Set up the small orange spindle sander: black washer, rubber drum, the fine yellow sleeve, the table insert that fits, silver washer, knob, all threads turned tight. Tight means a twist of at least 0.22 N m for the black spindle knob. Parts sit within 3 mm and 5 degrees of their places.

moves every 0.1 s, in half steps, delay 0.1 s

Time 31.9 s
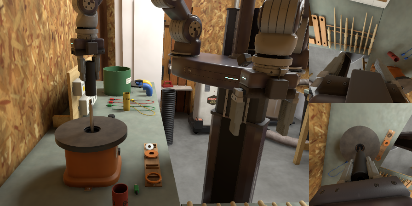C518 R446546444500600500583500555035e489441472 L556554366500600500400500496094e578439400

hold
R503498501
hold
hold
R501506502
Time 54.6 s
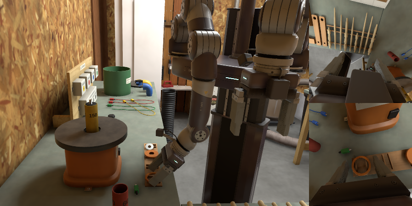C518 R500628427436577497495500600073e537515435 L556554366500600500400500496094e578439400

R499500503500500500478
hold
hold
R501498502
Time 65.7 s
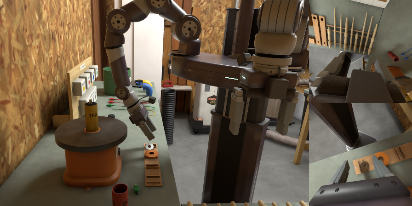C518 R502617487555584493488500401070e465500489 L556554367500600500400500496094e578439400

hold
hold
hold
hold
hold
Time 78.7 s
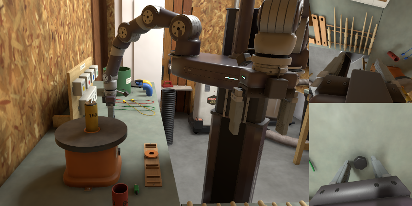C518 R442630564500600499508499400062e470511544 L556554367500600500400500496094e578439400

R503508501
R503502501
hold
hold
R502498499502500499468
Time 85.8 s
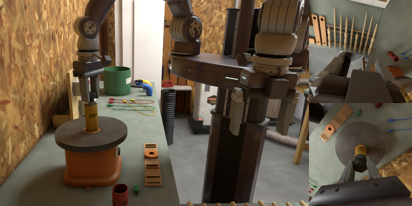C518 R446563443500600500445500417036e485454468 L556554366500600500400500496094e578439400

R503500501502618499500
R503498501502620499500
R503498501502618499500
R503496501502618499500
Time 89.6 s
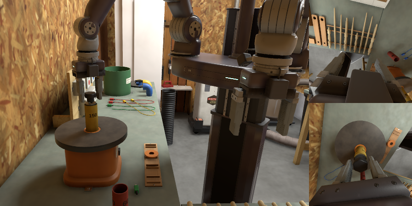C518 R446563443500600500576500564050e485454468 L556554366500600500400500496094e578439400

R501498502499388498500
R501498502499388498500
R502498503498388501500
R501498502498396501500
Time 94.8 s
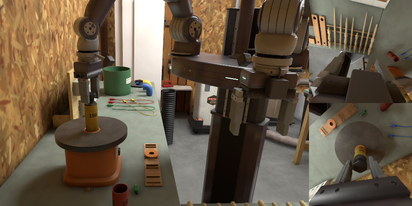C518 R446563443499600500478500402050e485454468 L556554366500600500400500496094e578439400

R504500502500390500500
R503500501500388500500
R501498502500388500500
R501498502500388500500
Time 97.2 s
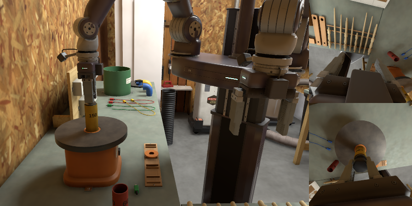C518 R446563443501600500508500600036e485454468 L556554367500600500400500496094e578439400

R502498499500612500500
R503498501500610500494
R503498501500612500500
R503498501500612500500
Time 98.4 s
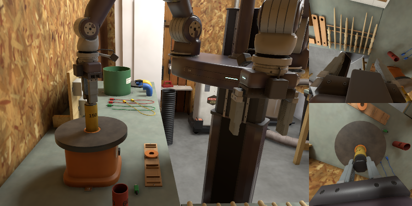C518 R446564443499600500553500415036e485454468 L556554366500600500400500496094e578439400

R503498501502612499500
R504498499502610499500
R504498499500612500500
R504498499500610500500
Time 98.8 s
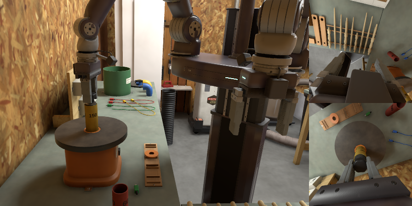C518 R446564443500600500473500404036e485454468 L556554367500600500400500496094e578439400

R504498499502612499500
R504498499502610499500
R504498499502610499500
R504498499502612499500
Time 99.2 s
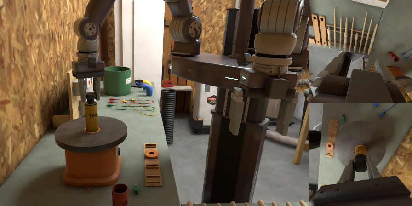C518 R446564443500600500411500455036e485454468 L556554367500600500400500496094e578439400

R503498498502612499500
R503498498500612500500
R503498498500612500500
R503498498500604500500
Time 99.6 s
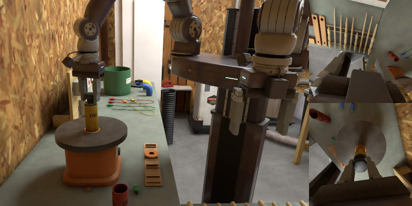C518 R446564443500600500407500536036e485454468 L556554367500600500400500496094e578439400

R502498499500566500500
R502498499500524500500
hold
hold
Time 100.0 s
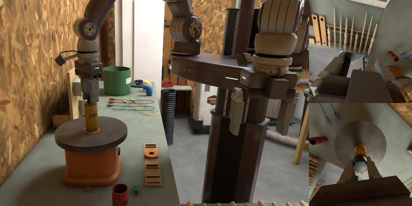C518 R446564443500600500428500569036e485454468 L556554366500600500400500496094e578439400

R502498499500454500514
R502498499500406500500
R503498501499388498500
R501498502499388498500
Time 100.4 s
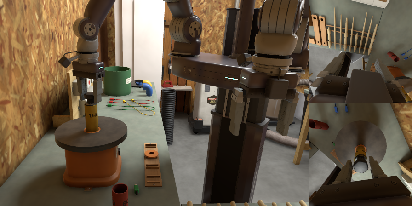C518 R446564443500600501405500532050e485454468 L556554366500600500400500496094e578439400

R501498502498388501500
R501498502498388501500
R501498502500388500500
R501498502499390498500
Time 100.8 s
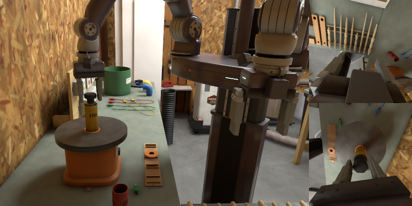C518 R446564443500600500413500451050e485454468 L556554366500600500400500496094e578439400

R503498501499388498500
R501498502500388500500
R501498502500388500500
R503498501500388500500
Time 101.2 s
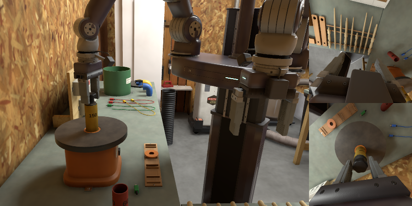C518 R446564443500600500488500401050e485454468 L556554366500600500400500496094e578439400

R503498501500388500500
R501498502500390500500
R501498502499388498500
R501498502499388498500
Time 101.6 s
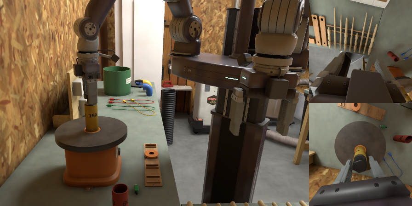C518 R446564443500600500557500418050e485454468 L556554366500600500400500496094e578439400

R501498502500388500500
R501498502498390501500
R503498501498390501500
R502498503500388500500
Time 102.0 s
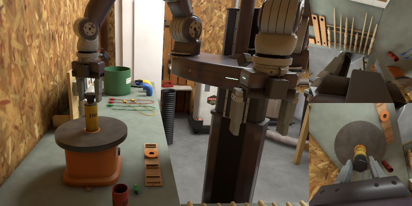C518 R446564443500600499600500498050e485454468 L556554366500600500400500496094e578439400

R502498503500388500500
R501498502500388500500
R501498502500388500500
R503500501500388500500
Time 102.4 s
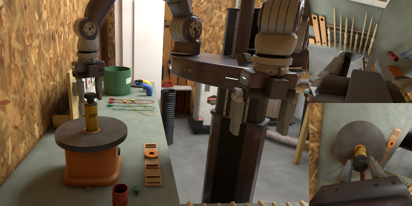C518 R446563443500600500576500565050e485454468 L556554366500600500400500496094e578439400

R503498501498390501500
R501498502497388499500
R501498502500390500500
R501498502500396500500
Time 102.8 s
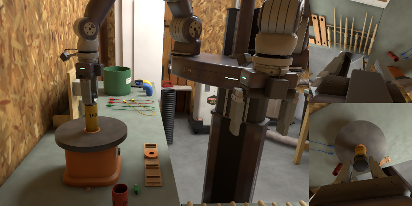C518 R446564443501600500503500600050e485454468 L556554366500600500400500496094e578439400

R501498502500436500500
R501498502500476500500
hold
hold
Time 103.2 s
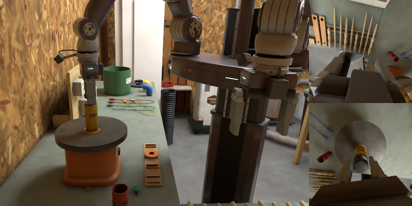C518 R446564443500600501464500593050e485454468 L556554366500600500400500496094e578439400

R501498502500548500481
R501498502500594500500
R503500501500610500500
R502500499500610500500
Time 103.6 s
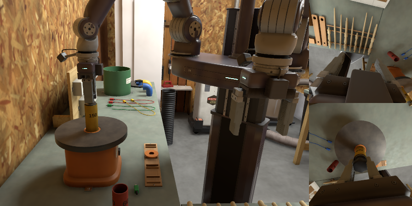C518 R446564443501600500507500600036e485454468 L556554366500600500400500496094e578439400

R502500499501612502500
R503500501501612502495
R503500501500610500500
R503500501500612500500
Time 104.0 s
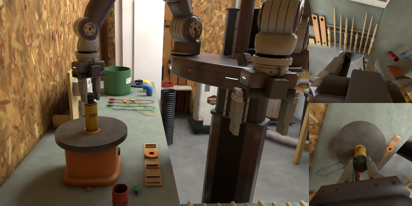C518 R446564443500600500578500562036e485454468 L556554366500600500400500496094e578439400

R503500501500614500500
R503500501500612500500
R503500501500612500500
R503500501501612502500
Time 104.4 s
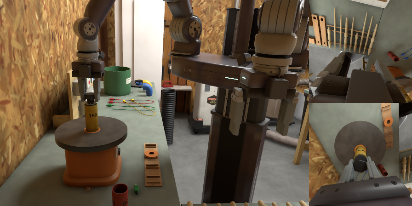C518 R446564443500600500599500483036e485454468 L556554366500600500400500496094e578439400

R503500501501610502500
R503500501500610500500
R503500501501612502500
R503500501503612501500
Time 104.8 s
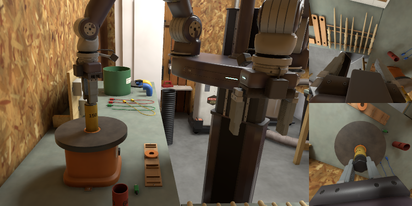C518 R446564443500600499554500416036e485454468 L556554366500600500400500496094e578439400

R503500501502612499500
R503500501503610501500
R503500501503610501500
R503500501502612499500
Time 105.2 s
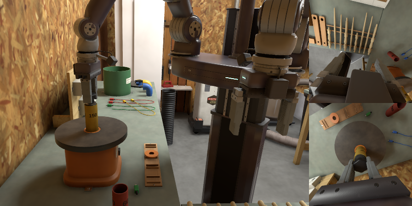C518 R446564443500600500464500407036e485454468 L556554366500600500400500496094e578439400

R504500499502614499500
R504500499502612499500
R504500499502612499500
R504500499502610499500
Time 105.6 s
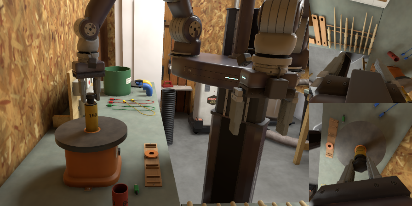C518 R446564443500600500411500454036e485454468 L556554367500600500400500496094e578439400

R504500499502612499500
R504500499500612500500
R502500499500612500500
R502500499500602500500
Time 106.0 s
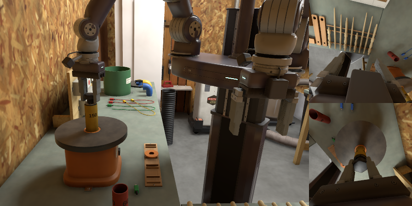C518 R446564443500600500407500536036e485454468 L556554366500600500400500496094e578439400

R502498499500564500500
R502498499500524500500
hold
hold
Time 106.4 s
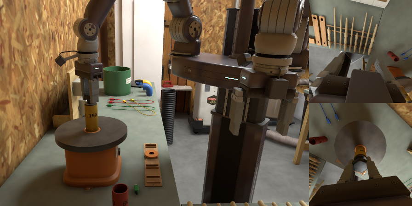C518 R446564443500600500428500569036e485455468 L556554366500600500400500496094e578439400

R502498499500450500514
R502498499499402498500
R502498499499382498500
R503498501498382501500
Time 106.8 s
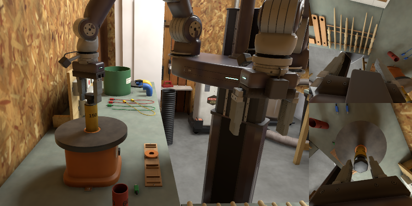C518 R446564443501600501402500519050e484455468 L556554366500600500400500496094e578439400

R502498503498382501500
R502498503500382500500
R501498502500384500500
R500500500499382498500
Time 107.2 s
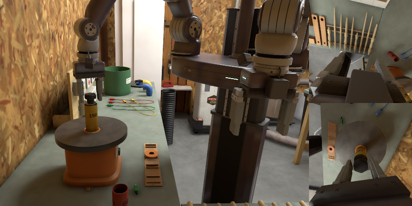C518 R446564443500600500416500446050e485454468 L556554366500600500400500496094e578439400

R501500502499382498500
R501498502500384500500
R501496502500384500500
R503498501500382500500
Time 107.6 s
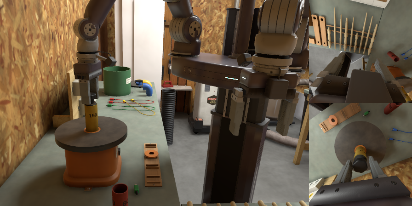C518 R446564443500600500488500401050e485455468 L556554366500600500400500496094e578439400

R503498501500382500500
R501498502500384500500
R501498502500382500500
R501500502499384498500
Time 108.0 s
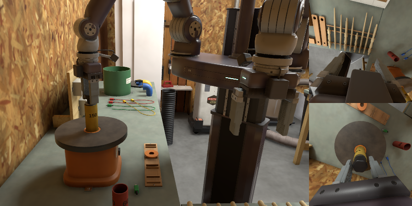C518 R446564443500600500570500428050e485454468 L556554366500600500400500496094e578439400

R503498501499384498500
R501498502498382501500
R501498502498382501500
R502498503500382500500
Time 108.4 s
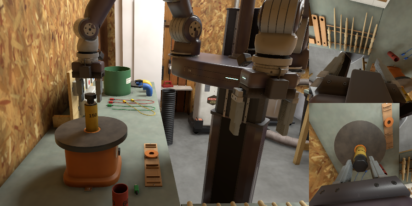C518 R446564443500600499600500507050e485454468 L556554366500600500400500496094e578439400

R501498502500382500500
R501498502500382500500
R503498501500384500500
R503498501498390501500
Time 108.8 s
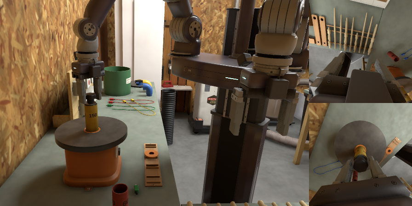C518 R446564443500600500558500581050e484455468 L556554366500600500400500496094e578439400

R501498502498432501500
R501498502500476500500
hold
hold
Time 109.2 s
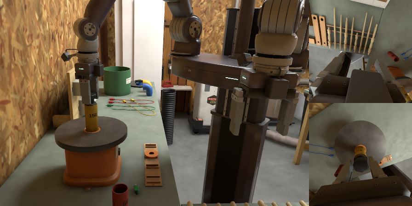C518 R446564443500600500520500598050e485455468 L556554366500600500400500496094e578439400

R501498502500550500481
R501498502500598500500
R500498500498616501500
R500498500501616502500
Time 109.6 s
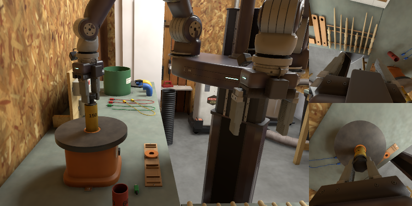C518 R446564443501600500561500579036e484455468 L556554366500600500400500496094e578439400

R501498502501616502495
R503498501498616501500
R503498501498616501500
R503498501501616502500
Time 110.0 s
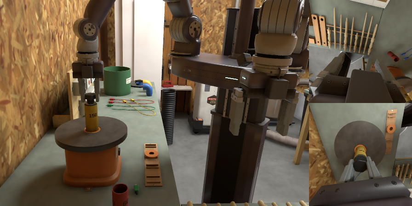C518 R446564443500600500600500504036e485455468 L556554366500600500400500496094e578439400

R503498501501616502500
R503498501501614502500
R503498501501618502500
R503498501501618502500
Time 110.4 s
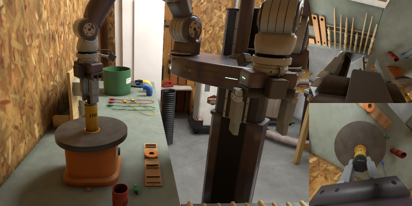C518 R446564443500600500568500427036e484455468 L556554367500600500400500496094e578439400

R503498501501616502500
R503498501503616501500
R504498499503616501500
R504498499503614501500
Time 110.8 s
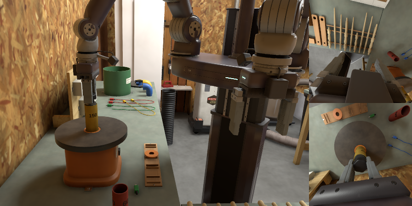C518 R446564443500600499488499401036e484455468 L556554367500600500400500496094e578439400

R504498499503616501500
R504498499502612499500
R504498499502590499500
R504498499502566499500
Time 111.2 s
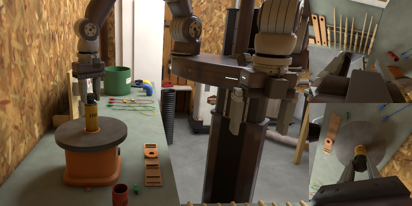C518 R446564443499600500419499442036e485454468 L556554367500600500400500496094e578439400

R503498498502552499500
R503498498502550499500
R503498498501550497500
R503498498499550498500
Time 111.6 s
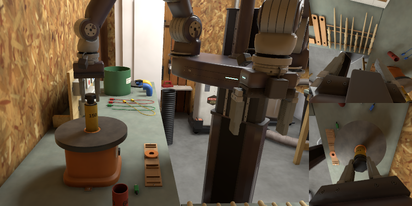C518 R446564443499600500402499479036e485455468 L556554367500600500400500496094e578439400

R503498498499550498500
R503498498501550497500
R503498498502550499500
R503498498500548500500
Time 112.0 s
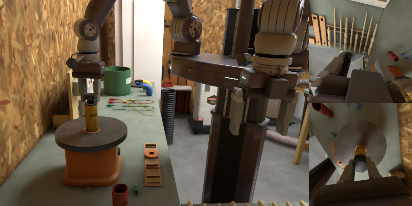C518 R446564443500600501401500516036e485455468 L556554367500600500400500496094e578439400

R503498498499530498500
hold
R502498499498504501500
hold
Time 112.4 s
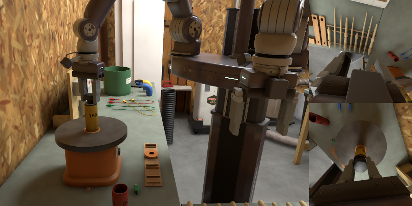C518 R446564443500600501405500532036e484455468 L556554366500600500400500496094e578439400

hold
R502498499500502500534
hold
hold
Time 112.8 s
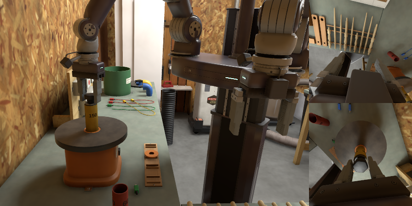C518 R446564443500600500406500533060e484455468 L556554366500600500400500496094e578439400

hold
R502496503
R502488503
R503478501
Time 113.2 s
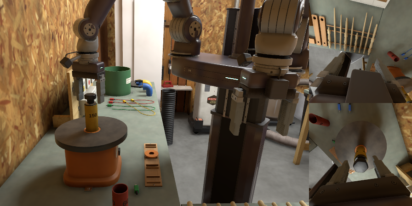C518 R446564443500600500406500533070e485455468 L556554366500600500400500496094e578439400

R504458502500496500500
R508442504500492500500
R517436510500486500500
R529442521500478500500
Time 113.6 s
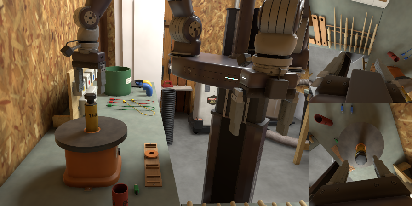C518 R448552444500600500404500528070e490447471 L556554366500600500400500496094e578439400

R547454533499470498500
R561466543499466498500
R570476549502466499500
R573480552502466499500
